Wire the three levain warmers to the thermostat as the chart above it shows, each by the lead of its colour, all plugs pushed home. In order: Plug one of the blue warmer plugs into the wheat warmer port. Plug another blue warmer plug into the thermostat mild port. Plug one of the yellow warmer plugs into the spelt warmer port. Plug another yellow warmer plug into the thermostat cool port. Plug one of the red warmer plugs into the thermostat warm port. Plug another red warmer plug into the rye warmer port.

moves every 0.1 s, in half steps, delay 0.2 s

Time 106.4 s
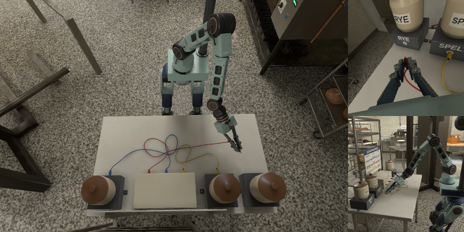C563 R586745326547560435419501442013e548630422

R564514459498536501500e632576560
R557516459496536501500e632596563
R552522460496538501500e614604551
R541532460496538501500
R530542463496534501500
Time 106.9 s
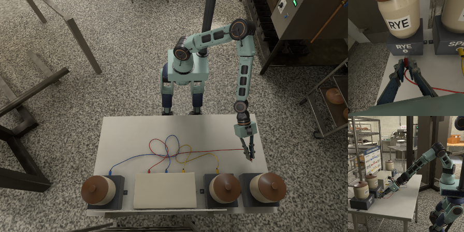C563 R602749315522562424404501473013e577646433

R517542472496526501500
R508536480498518501500
R502518489498508501500
R499506496
hold
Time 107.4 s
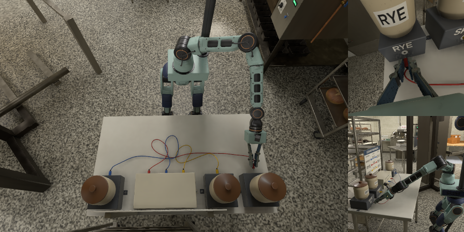C563 R608759308502561420400500498013e592668436

hold
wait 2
R501500490
R501500480
R500500478
R500500483
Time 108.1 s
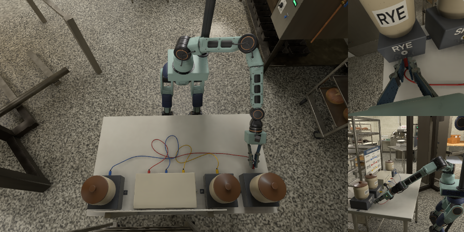C563 R608759307501560420400500498013e592669435

R501500487
R498502487e489496481
R502500484e487494477
R501498480e488496479
R500498476e490500478
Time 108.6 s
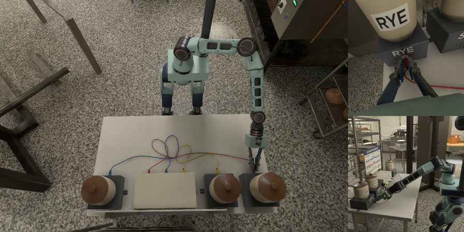C563 R608759303501560420400500498013e590669431

R501496473e491504480
R500496476e495506486
Re502510496
R502498492
R501500502
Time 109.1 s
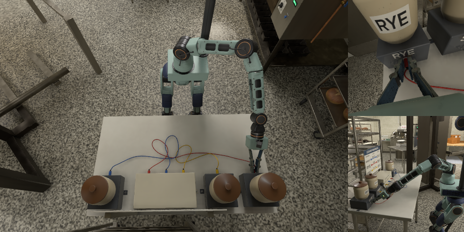C563 R608759301501562421400500498013e587668426

R499500503
hold
hold
R501500502500500500516
hold
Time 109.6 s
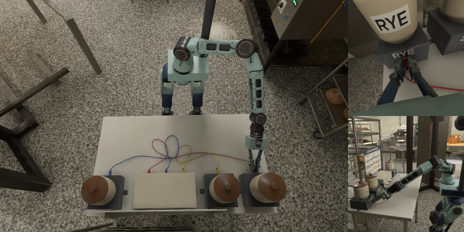C563 R608759301502560420400500498013e589669428

hold
hold
hold
hold
hold
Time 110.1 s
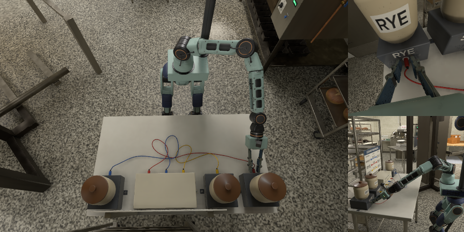C563 R608759301502560420400500498029e589669429

hold
R499478520
R499452544e491446537
R499430563
R497422567
R497416567
R498414564
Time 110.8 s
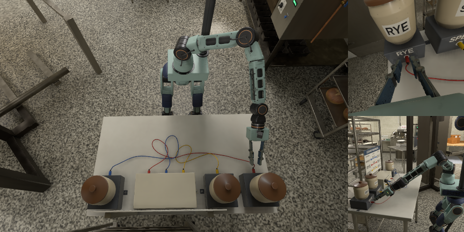C563 R608748311502560420400500497029e588660436

R497428550
R499446534
R500472517
R500492507
hold
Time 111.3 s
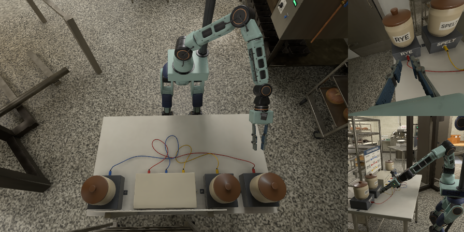C563 R608729325502560420400501498029e579641449

hold
hold
hold
hold
hold
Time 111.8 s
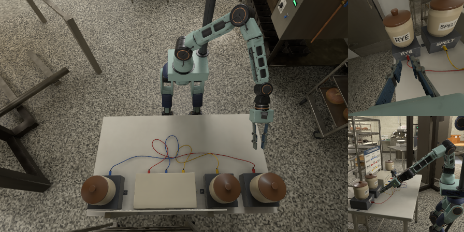C563 R608729325502560420400500498029e578640450

hold
hold
hold
hold
hold
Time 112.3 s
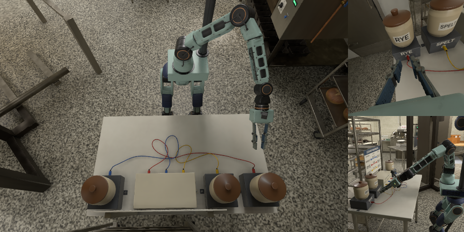C563 R608729325502560420400500498029e578640450

done
